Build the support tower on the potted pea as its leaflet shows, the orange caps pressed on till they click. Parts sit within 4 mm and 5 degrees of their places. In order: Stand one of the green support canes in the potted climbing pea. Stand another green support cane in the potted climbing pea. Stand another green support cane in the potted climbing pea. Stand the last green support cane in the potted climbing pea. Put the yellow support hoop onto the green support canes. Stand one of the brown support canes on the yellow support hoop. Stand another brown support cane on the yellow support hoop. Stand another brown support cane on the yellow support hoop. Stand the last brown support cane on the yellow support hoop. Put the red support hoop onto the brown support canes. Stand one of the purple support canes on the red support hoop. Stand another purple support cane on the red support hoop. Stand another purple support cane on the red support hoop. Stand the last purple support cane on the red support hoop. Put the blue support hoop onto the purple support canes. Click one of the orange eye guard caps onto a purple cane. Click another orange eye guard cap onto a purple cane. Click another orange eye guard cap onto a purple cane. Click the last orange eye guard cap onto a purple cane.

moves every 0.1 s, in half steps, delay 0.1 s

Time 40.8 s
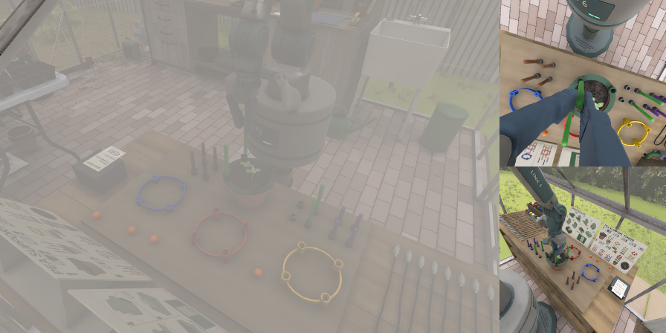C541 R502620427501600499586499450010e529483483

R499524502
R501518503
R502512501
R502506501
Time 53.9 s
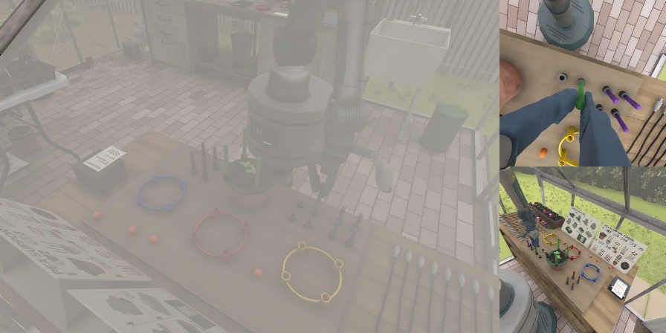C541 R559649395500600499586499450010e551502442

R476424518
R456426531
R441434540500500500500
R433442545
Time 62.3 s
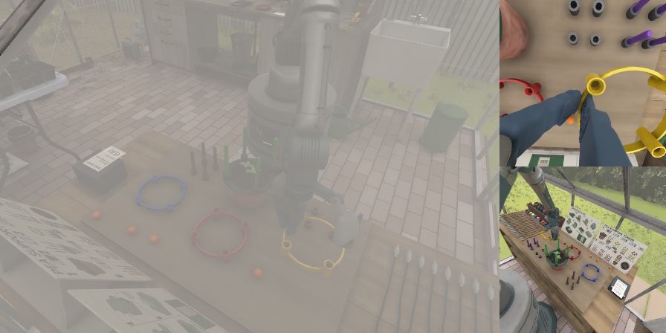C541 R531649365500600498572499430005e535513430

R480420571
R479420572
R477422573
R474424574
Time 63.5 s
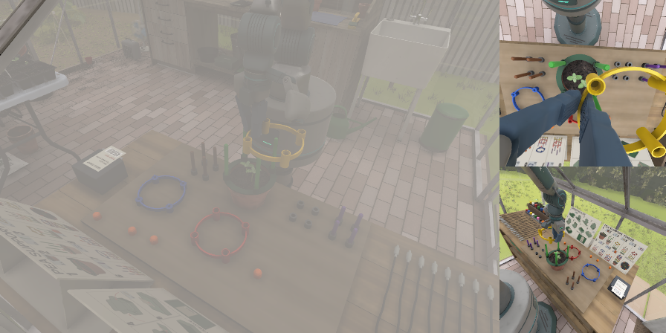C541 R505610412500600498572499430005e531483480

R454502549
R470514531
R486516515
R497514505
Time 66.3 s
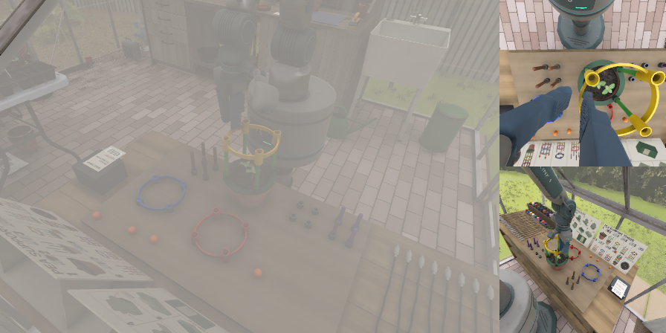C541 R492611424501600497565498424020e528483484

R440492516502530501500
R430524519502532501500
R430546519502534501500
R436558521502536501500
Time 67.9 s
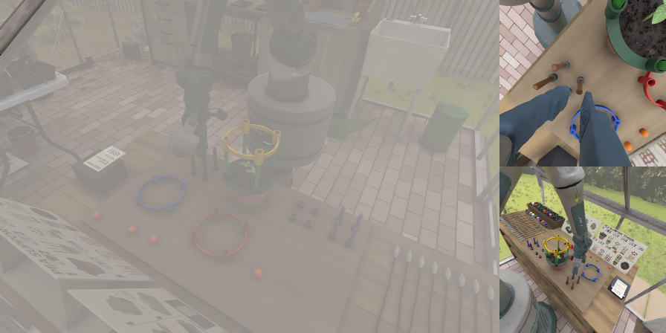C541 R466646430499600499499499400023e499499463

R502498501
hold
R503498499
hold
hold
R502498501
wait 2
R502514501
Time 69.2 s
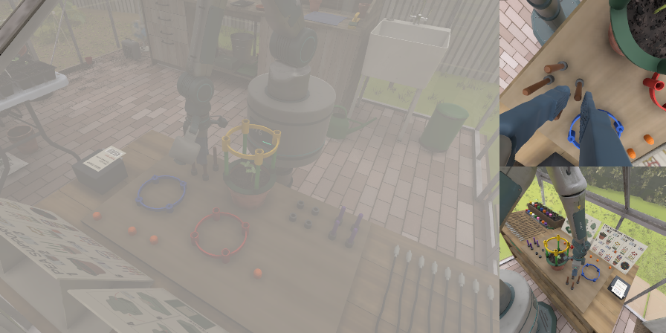C541 R466654430499600499499499400023e496502459

R503518507
hold
R502500501
hold
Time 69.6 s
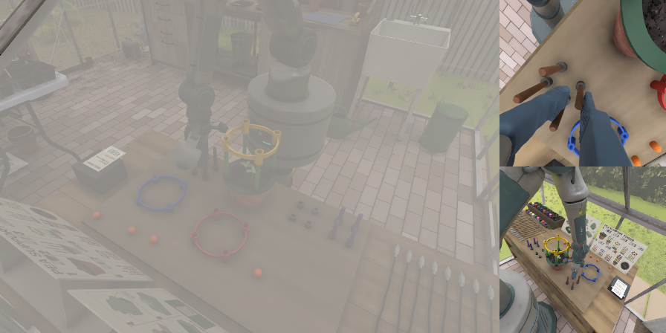C541 R466658431499600499499499400023e493506457

R502498501500500500477
hold
hold
hold
hold
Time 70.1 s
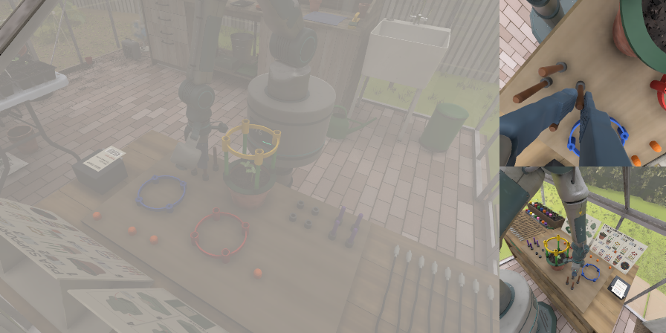C541 R466658431499600499499499400011e493506457

hold
R502486501
R502462501
R501434498
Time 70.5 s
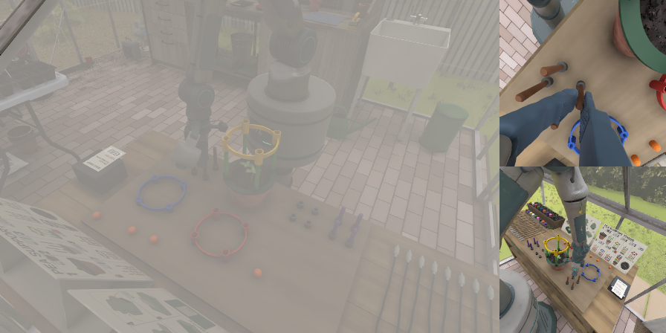C541 R466656431499600500499500400010e493505457

R502410497498502499500
R504396493500506500500
R506392487500508500500
R509394475500510500500
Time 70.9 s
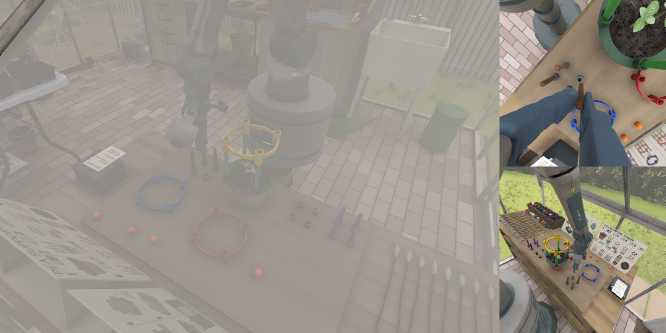C541 R467636429499600499496499400010e503495467

R512400463501510498500
R520410446501510498500
R525426428500510500500
R532436418500508500500
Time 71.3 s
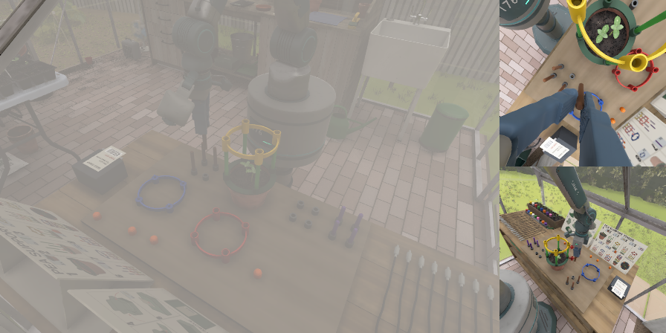C541 R470615420499600499489499401010e515488475

R537440417498508499500
R544438424498510499500
R554436435497510501500
R568438446497510501500
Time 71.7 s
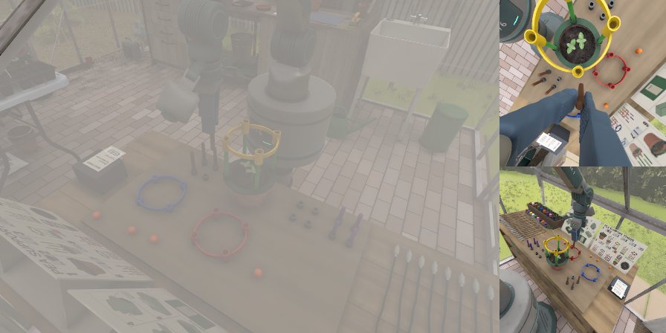C541 R479602402499600499481499402010e520487472

R583444463498510499500
R591456478498508499500
R592464486498506499500
R578480493
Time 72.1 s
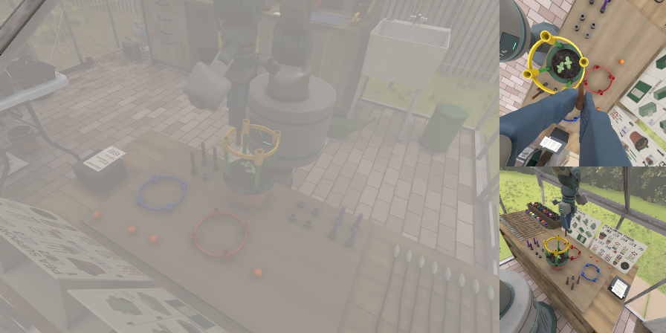C541 R498591394498600498475498403010e528485475

R556498498
R531510501
R511514502
R501510503
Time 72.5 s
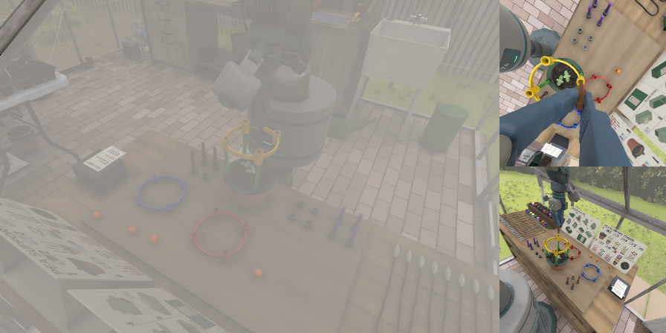C541 R508591393498600498474498403010e532484476

hold
hold
hold
R501498503
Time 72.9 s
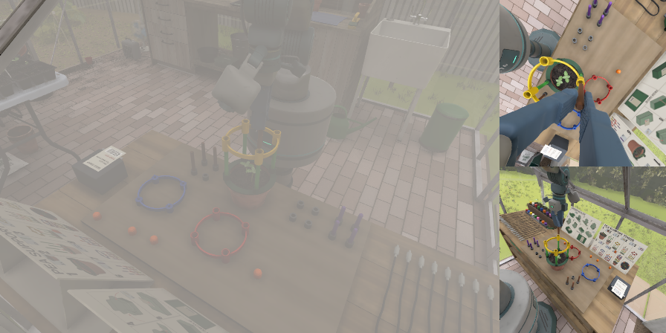C541 R508592393499600498474498403010e532484476

hold
R500498504
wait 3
R501510506503500499500
R500522507
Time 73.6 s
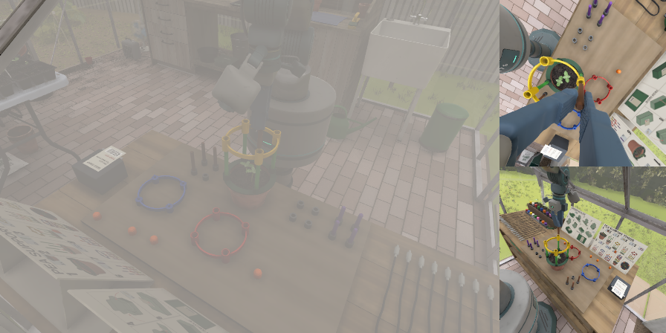C541 R508593393499600498474498403010e532484476

R501526506
R501522506
R501518503500500500500
R499512502
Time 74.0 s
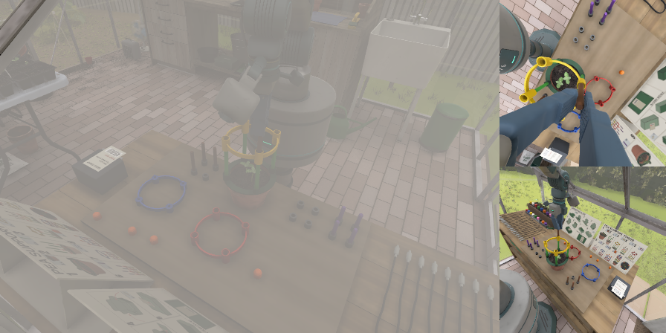C541 R508598394499600499474499403010e532485473

R499506502
hold
hold
R501500503500500500511
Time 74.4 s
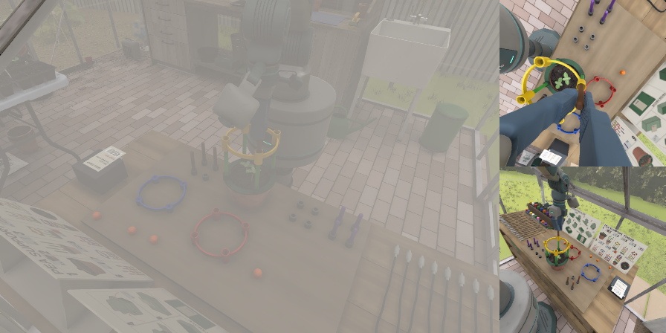C541 R508600394499600500474499403010e531486472

hold
hold
hold
R501484503
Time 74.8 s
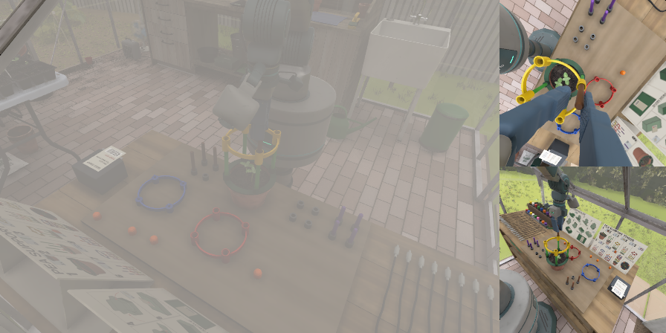C541 R508600394499600500474500403021e531486472

R500462500
R497440501
R494422506
R486432515
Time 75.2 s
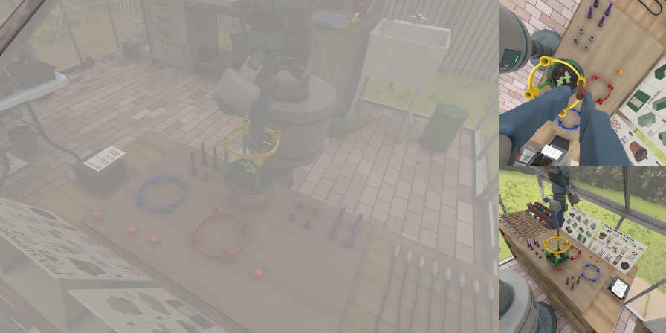C541 R508591393499600500474499403021e532485475

R475462527
R466502538
R457536551
R452558559
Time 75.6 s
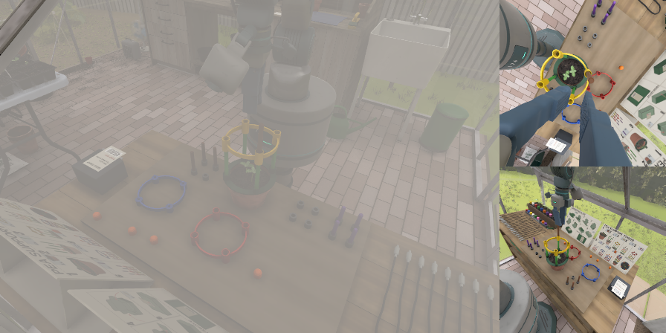C541 R502586399499600500474499403021e532483481

R452564567500502500500
R454566568
R455566569
R457568570
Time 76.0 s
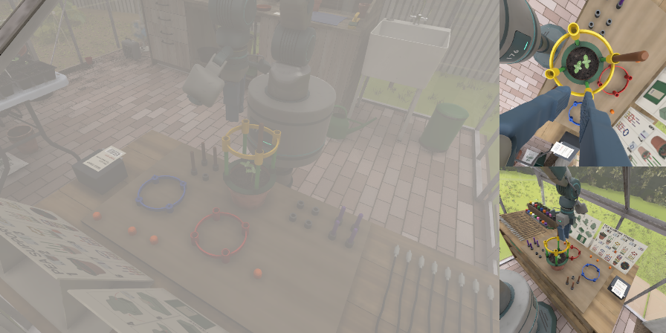C541 R491601413500600499473499404021e529483482

R457566570
R458566573
R460564577500500500500
R464566574
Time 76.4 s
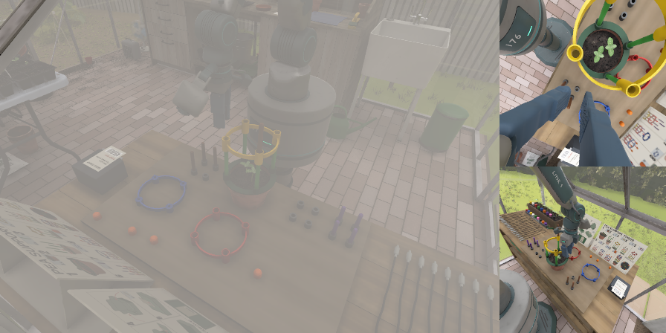C541 R481616428500600499473499404021e523484481

R469570570
R476578556
R485584538
R493576522
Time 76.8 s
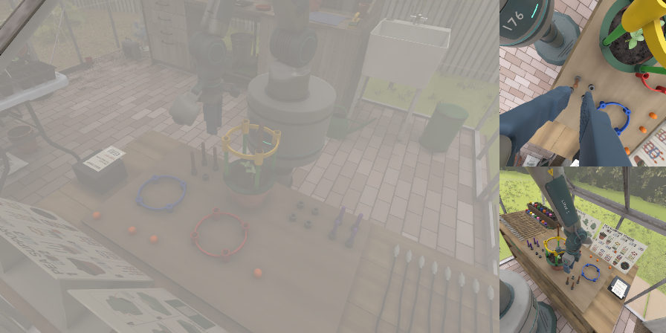C541 R475633442500600499473499404021e513487478

R498558511
R501538506
R503522502
R502510501
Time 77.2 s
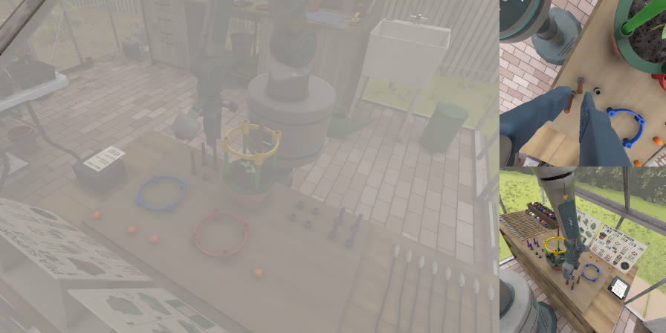C541 R474645444500600500474500404021e503494470

R502502501
hold
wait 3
R501498498
hold
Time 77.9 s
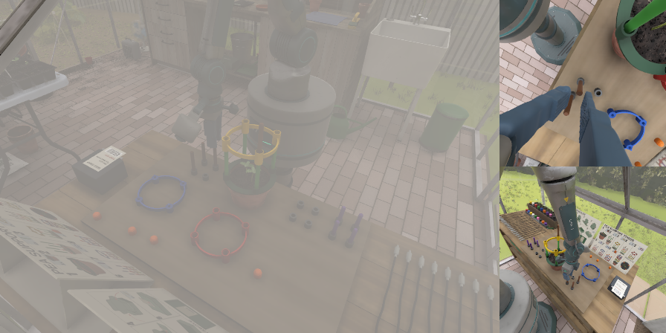C541 R474646444500600500473499404021e502494469

hold
hold
R500512500
R498530499
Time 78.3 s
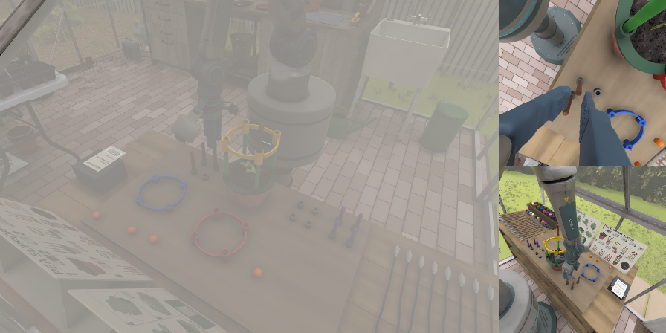C541 R474647443500600499473499404021e502495469

R500542500
R501544503
R504534505
R504518505
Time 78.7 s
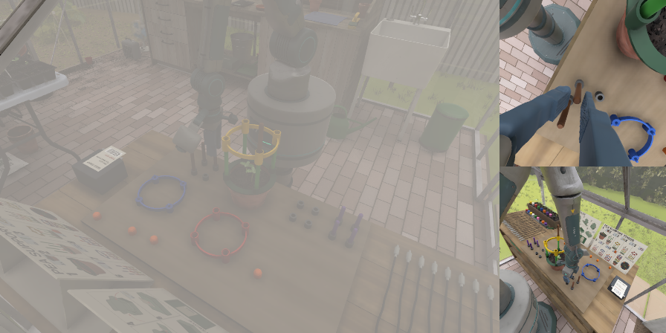C541 R473656443500600500474500404021e495500464

R502506504
hold
hold
R502498501500500500478
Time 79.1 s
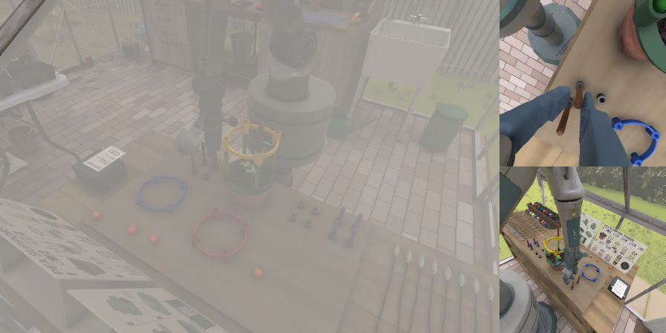C541 R474658444500600500474499404021e494502462

hold
hold
hold
R500494500
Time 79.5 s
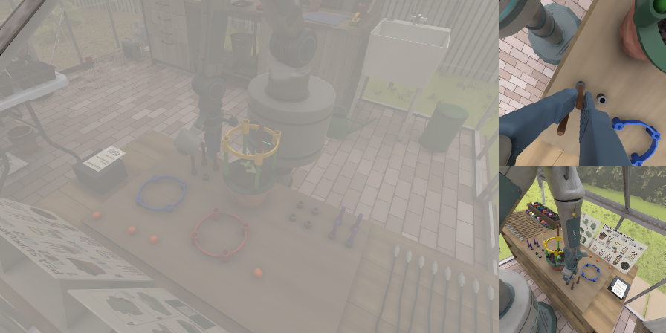C541 R474658444500600500474500404011e493502462

R500476500
R501452498
R506424499
R510406499
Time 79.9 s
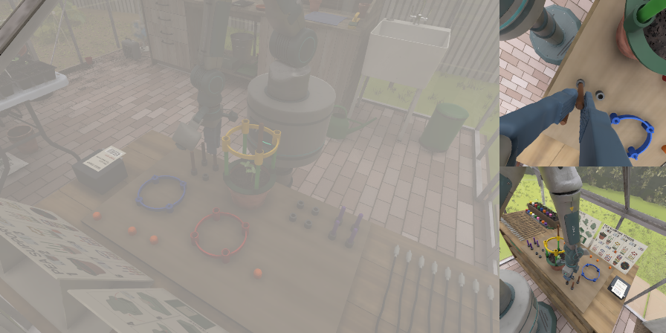C541 R473651444500600500474500404010e497499465

R518398498
R526398493
R537402491
R546408487
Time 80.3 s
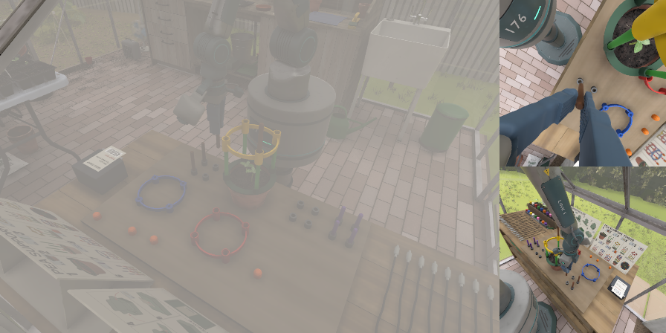C541 R478629443499600499473499404010e514487479

R560416484
R567420481498500499500
R571422482
R572424480
